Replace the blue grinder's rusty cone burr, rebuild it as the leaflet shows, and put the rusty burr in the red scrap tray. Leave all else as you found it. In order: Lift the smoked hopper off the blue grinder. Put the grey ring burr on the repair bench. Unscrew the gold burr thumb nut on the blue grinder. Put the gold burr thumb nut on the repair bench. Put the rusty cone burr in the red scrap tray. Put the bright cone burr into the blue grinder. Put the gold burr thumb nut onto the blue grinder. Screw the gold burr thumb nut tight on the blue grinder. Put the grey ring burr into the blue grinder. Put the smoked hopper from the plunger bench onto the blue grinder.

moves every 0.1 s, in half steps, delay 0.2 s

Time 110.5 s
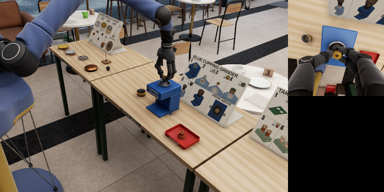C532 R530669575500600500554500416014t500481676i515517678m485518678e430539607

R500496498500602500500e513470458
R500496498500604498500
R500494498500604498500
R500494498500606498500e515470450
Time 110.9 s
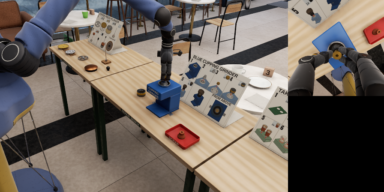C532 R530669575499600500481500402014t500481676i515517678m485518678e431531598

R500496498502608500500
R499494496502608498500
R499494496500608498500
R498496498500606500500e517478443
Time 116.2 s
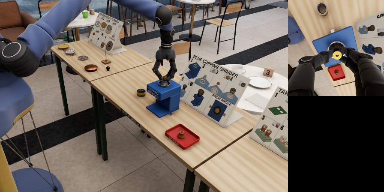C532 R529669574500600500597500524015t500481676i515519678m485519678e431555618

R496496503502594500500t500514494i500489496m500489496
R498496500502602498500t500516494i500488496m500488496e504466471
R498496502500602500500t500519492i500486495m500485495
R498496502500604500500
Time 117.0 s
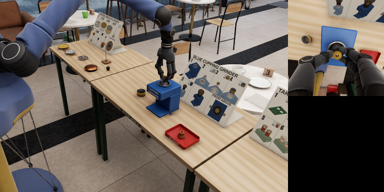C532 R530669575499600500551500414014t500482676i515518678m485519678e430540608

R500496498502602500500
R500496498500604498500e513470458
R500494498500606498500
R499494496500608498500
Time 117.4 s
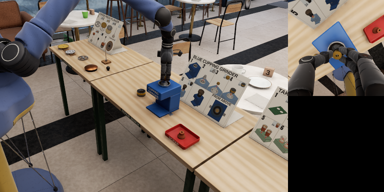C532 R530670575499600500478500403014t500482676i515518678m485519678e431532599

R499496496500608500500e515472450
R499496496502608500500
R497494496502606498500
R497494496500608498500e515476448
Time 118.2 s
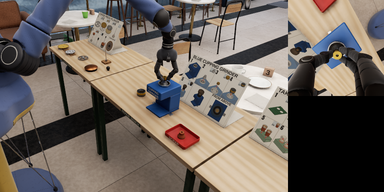C532 R531670574499600500403499524014t500482676i515518678m485519678e434518577

R496494497500608498500
R496496497500608500500
R496494499502608500500e523490434
R496494499502608498500
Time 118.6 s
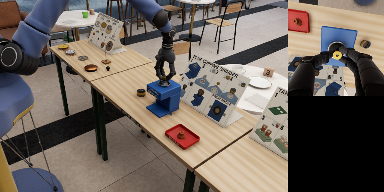C532 R530670573500600500450500587014t500482676i515518678m485519678e436513565

R496494499500608498500e524496438
R498494498500604500500t500515494i500487495m500487496
R498494498500570500500t500506497i500494498m500495498
R500494498500522498500t500499500i500501500m500501500e508508511
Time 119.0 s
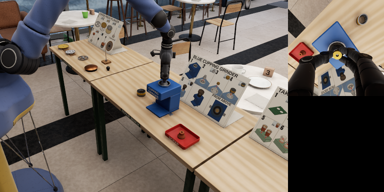C532 R530670573500600500527500596014t500482676i515518678m485519678e439511551

R500494498500470498500t500498500i500502500m500502500e498514557
R500496498500428500500t500498500i500503500m500503500
R502496498498404500500t500497500i500503500m500504500
R502498498500394500500t500495500i500503500
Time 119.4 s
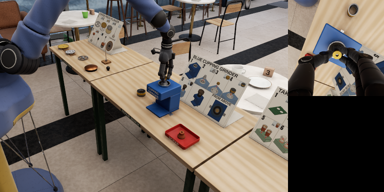C532 R530669573500600500532500595019t500479676i515521678m485521678e437511558

R500496500500390500500i500503500
R500496500500390500500i500501500e502530558
R498496500500390500500
R498498500500390500500
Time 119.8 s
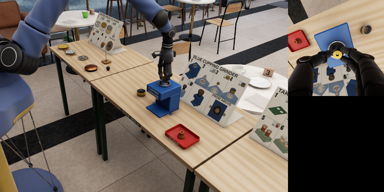C532 R531670573500600500456500590027t500475676i515524678m485524678e434515572

R500496502500390500500e505536556
R498496502500388500500
R496498503500390500500
R496498501500394500500e507540550
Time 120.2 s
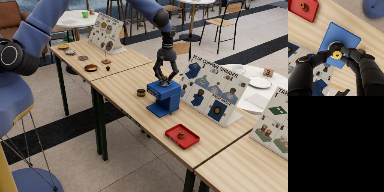C532 R531669574500600500404500528028t500474676i515525678m485525678e432522584

R498498500500394500500
R496496501500396500500e508540541
R494496503500398500500
R496496501500406500500e509528523
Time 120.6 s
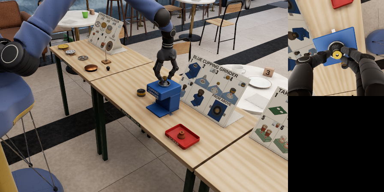C532 R531670574500600500413500451028t500474676i515525678m485525678e431529596

R496498501500412500500e512524517
R496496499500410500500
R494496499500400500500e508540533
R494498501500398500500
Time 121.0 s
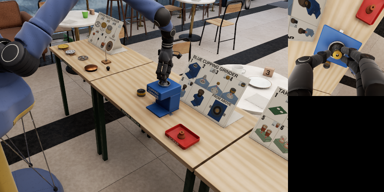C532 R530670575500600500464500407028t500474676i515525678m485525678e430534602

R494498499500398500500
R494496499500400500500e512542529
R496496497500400500500
R495496495500400500500e515540522
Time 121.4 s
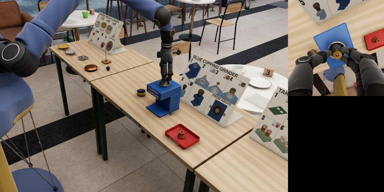C532 R530670575500600500538500407028t500474676i515525678m485525678e430542610

R496498497500400500500
R496498497498400500500e515542520
R496498497498400500500
R497496494500402502500t500502500i500497500m500497500
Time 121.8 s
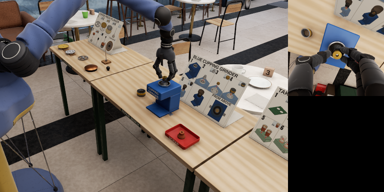C532 R529669574500600500590500457028t500474676i515525678m485525678e430550616

R497498496500424502500t500510500i500494500m500494500e516516498
R497498496500454500500e510484483
R496494497500478500500t500505500i500494500m500494500
Ri500498499m500498499
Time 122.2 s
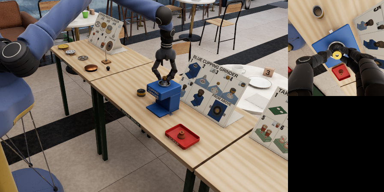C532 R530670574500600500598500518020t500479677i515521678m485521678e431553617

Rt500509496i500493497m500492497
Rt500514494i500489495m500488495
Ri500490496
R498496498t500515494i500489497m500488496
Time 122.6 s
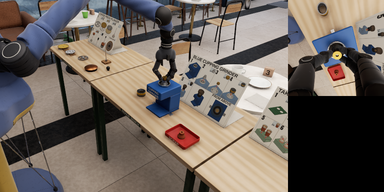C532 R529670574500600500597500524016t500481677i515518678m485520678e431552617

R498496498500516500500t500517493i500488496m500486495e509494489
R498496500500554500500t500519492i500486495m500484494
R498496500502588498500t500516493i500489496m500486495
R498494500502602498500t500518492i500488495m500485494e504468471
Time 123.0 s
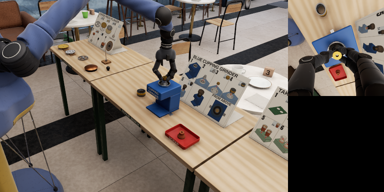C532 R529670574499600500600501507014t500482676i515517678m485519678e431550615

R498494500500604500500t500519492i500487495m500484494
R500494500500604500500e509466464
R500494500500604500500
R498494500500604498500e509466460
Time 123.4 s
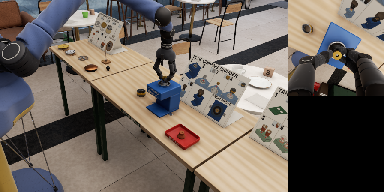C532 R530670575499600500577500436014t500482676i515517677m485519678e430542609

R500494498500602498500
R500494498500602498500
R500494498500602500500e514470456
R500494498500602500500
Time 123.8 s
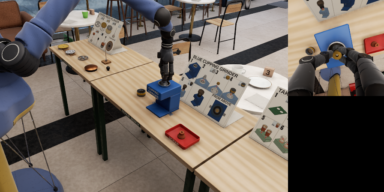C532 R530670575500600500511500401014t500482676i515517678m485519678e430534601

R500494498502606498500
R500494498500608498500e513472450
R497494496500608500500
R497494496500608500500
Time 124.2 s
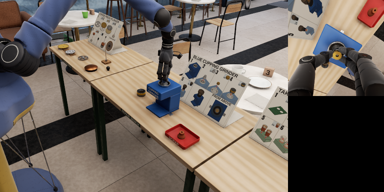C532 R531670574500600500439500421014t500482676i515517678m485519678e432526591

R497494496500608498500e517476445
R497494496500608498500
R497494496502608498500
R497494496500606500500e520484441
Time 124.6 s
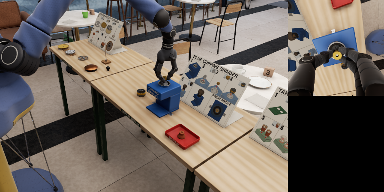C532 R531670574500600500401500490014t500482676i515517678m485519678e433519579

R497494496500606500500
R497494496500608498500
R497494496500610498500e522488439
R498494498500608500500
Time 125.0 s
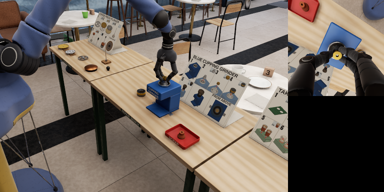C532 R531670573500600500422500563014t500482676i515517678m485519678e435514567

R498494498502608500500
R498494498502608498500
R498494498500608498500e524498440
R498494498500608498500
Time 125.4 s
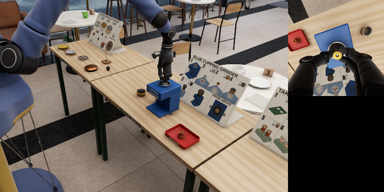C532 R530670573499600501491499600014t500482676i515517678m485519678e439511553

R498494498500584498500t500510496i500493498m500492497
Rt500501500i500499500m500499500e511508492
R502494498500486500500t500498500i500501500m500501500e500512542
R504494497500438500500t500497500i500503500m500503500
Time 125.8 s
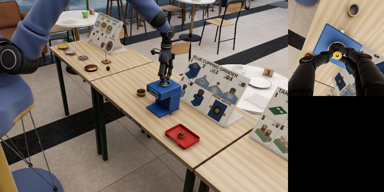C532 R529670573500600500546500589015t500481677i515518678m485520678e441510545

R504496497498406500500t500497499i500503499m500504499
R502498498500392500500t500495499i500504499m500505499
R500496498500388500500i500504499m500503500
R500496498500388500500t500497500e498524563
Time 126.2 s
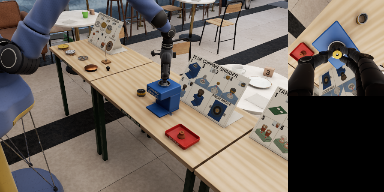C532 R530670573500600500490500599023t500477676i515523678m485524678e437512559

R498496500500390500500i500501500
R498498500500390500500
R498496502500388500500m500499500e502532560
R498496502500388500500
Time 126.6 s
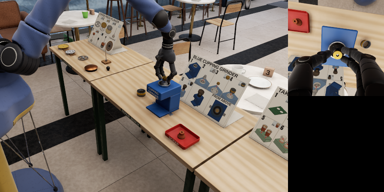C532 R531670573500600500420500560028t500474676i515525678m485525678e434516573

R498496502500392500500
R498498502500394500500e507538552
R496498503500394500500
R496496501500394500500e506538546
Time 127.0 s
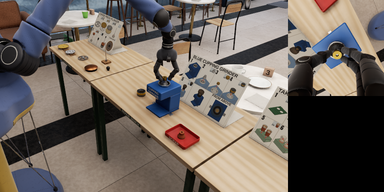C532 R531670574500600500401500483028t500474676i515525678m485524678e432522585

R496496501500394500500
R494496501500396500500
R494498501500396500500e510542541
R496498501500402500500
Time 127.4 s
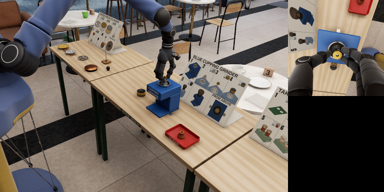C532 R531670575500600500442500419028t500474676i515525678m485524678e431530596

R496496499500410500500e512524517
R494496499500410500500
R494496497500404500500e511534523
R494498499500400500500
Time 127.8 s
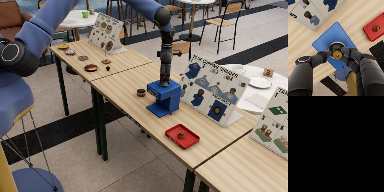C532 R530670575500600500508500400028t500474676i515525678m485524678e430535603

R496498499500398500500e514544528
R496498499500400500500
R495496495498400500500e514542526
R495496495498398500500
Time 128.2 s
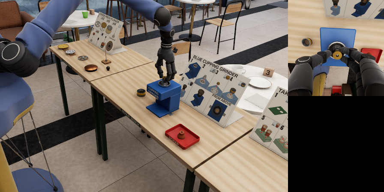C532 R530670575500600500574500432028t500474676i515525678m485524678e430543610

R496496497500398502500
R497498496500402502500i500499500m500498500e517542518
R497498496500422500500t500509500i500491500m500495500
R497496496500450500500t500510500i500490500
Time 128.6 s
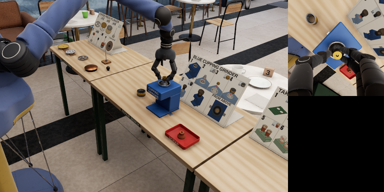C532 R529670574500600500600500500028t500474676i515525678m485524678e431551616

R496496497500476500500t500504500i500496500m500495500
Rt500499500i500499500m500500499
Rt500506498i500497499m500495499
Rt500513496i500491497m500491497
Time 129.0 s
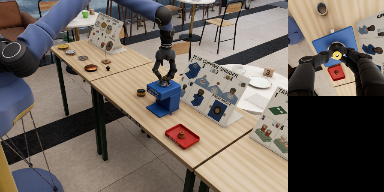C532 R529670574500600500597500524019t500479677i515519678m485521679e431554618

Rt500515494i500489496m500489496
R498496500500530500500i500489496m500489496e510490487
R498496500500570500500t500514494m500489496
R498496500500594500500t500515494m500488496e506470473
R498496500500598500500t500517493i500488496m500487496
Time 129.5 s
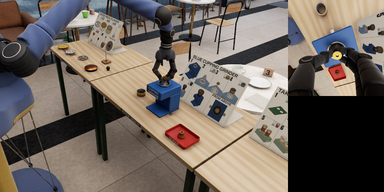C532 R529670574500600500600500508015t500481676i515517678m485520678e431551616

R498496500502600498500t500518492i500487495m500486495e508468469
R498496500500600498500t500519492i500486495m500486495
R498496500500600500500e508468467
R500496500500600500500
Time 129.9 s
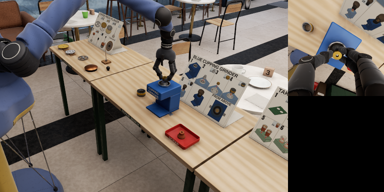C532 R530670575500600500580500440014t500481676i515517678m485519678e430543610

R500494498500600500500
R500496498500600498500e511470460
R498496498500600498500
R498494498502600498500
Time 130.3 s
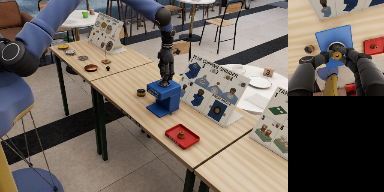C532 R530670575499600500519500402014t500482676i515517678m485519678e431535603

R500496498502600500500e514472454
R497494496500600500500
R497494496500600500500e516474451
R498496498500598500500
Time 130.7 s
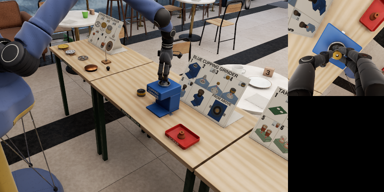C532 R531670575500600500447500415014t500481676i515517678m485519678e432528593

R497494496500598498500
R497494496500600498500e515478448
R498494498500592498500
R497494496502580500500
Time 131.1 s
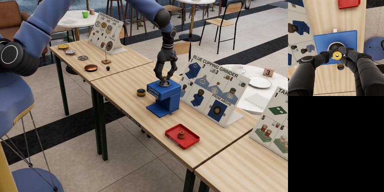C532 R531670574500600500404500472014t500481676i515516678m485519678e433521583

R498494498502572500500
R498494498500572500500
R498494498500572498500e517490461
R498494498500572498500
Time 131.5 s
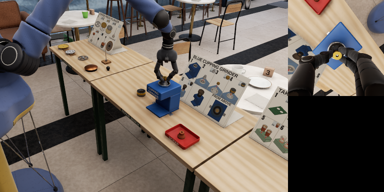C532 R531670573499600500405499530014t500482676i515517678m485520678e434517574

R498494498500572498500
R498494498500572500500
R498494498500572500500
R498494498500572498500e513502480
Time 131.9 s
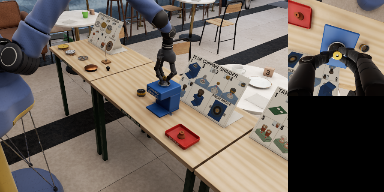C532 R530670573500600500433500575014t500482676i515517678m485520678e436514566

R498496498500494500500m500483494e510510503
hold
hold
hold
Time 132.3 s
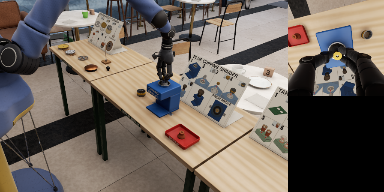C532 R530670573499600500448500586013t500483676i515516677m485521678e436513564

hold
Rt500515494i500490496m500486495
Rt500506497i500496498m500494498
Rt500499500i500501500m500501500
Rt500498500i500502500m500502500
Rt500497500i500502500m500503500
Rt500496500i500503500m500504500
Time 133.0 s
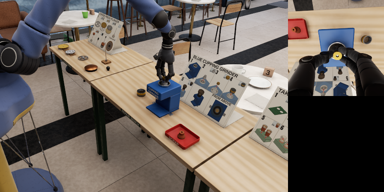C532 R530670573499600500447500585016t500481676i515517678m485522678e436513564

Rt500490500i500511500m500509500
Ri500512500m500507500
Rm500503500
Ri500503500
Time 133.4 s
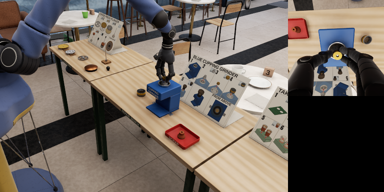C532 R530670573499600500447500585029t500474676i515524678m485528678e436513564

Ri500499500
hold
hold
R498484500
R496470501500498500500t500495500i500505500m500504499
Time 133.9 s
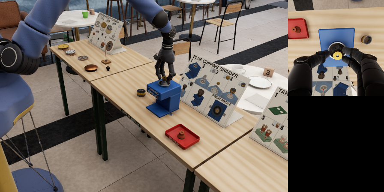C532 R530670573499600500447500585036t500470676i515529678m485529678e436513564

R494450501500488498500t500487500i500513500m500512499
R489438506501472496500t500484500i500517500m500516500
R470450530502442486500i500513500
R450478551502416473500e423486573
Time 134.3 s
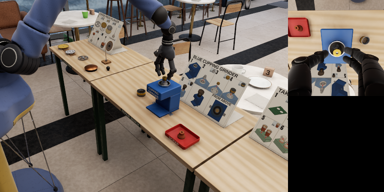C532 R530661574501600500439500579057t500460676i515539678m485539678e430509565

R443504560501404462500e415496590
R445524556498402456500e427508588
R448538551492402457500e441522589
R454544547486404457500e460530580
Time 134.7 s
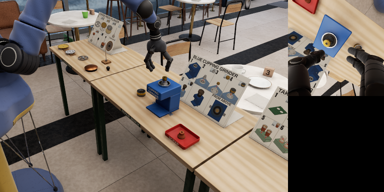C532 R520661585523597509405521525069t500454676i515545678m485545678e411507582

R455546544479404462500e474538576
R455546544472402469500e485544571
R457550544465400482500e497550567
R461552544461402495500e508554561
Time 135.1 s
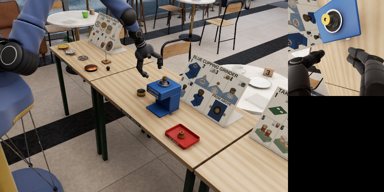C532 R511671596539590519423543454070t500454676i515546678m485546678e402514599

R467552543458404506500e516556556
R469556540457404514500e524562555
R471558538460404519500e533568552
R471562536465404525500e539576551
